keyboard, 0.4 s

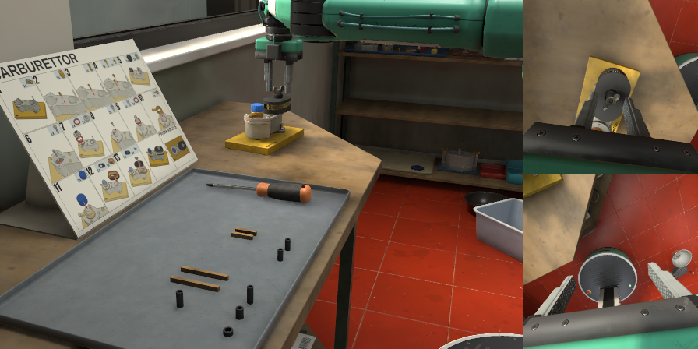R 337 145 1360, 0 100 0, 60 0 80, 110. L 44 275 1394, 0 100 1, 93 1 -38, 39. Base. Camera 404, 0 34 94, 100 -1 0

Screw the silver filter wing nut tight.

L> a1 q44
